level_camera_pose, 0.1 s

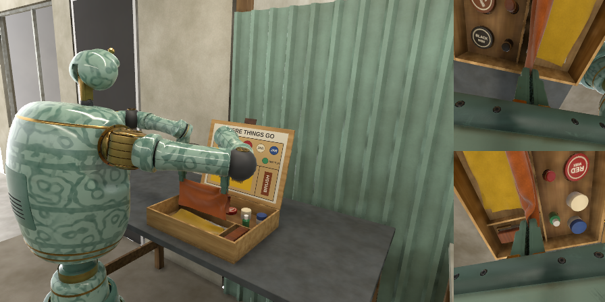R 7 421 1091, 0 100 0, 58 0 81, 3. L -176 422 1220, 0 100 1, -58 1 -82, 3. Base. Camera 599, 1 23 97, 100 -4 0
R502605523500600500558500581003 L456605555500600501442501418003 B500500500

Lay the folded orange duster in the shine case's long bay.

R503609524501600500558500581000 L457609556500600501442501418000
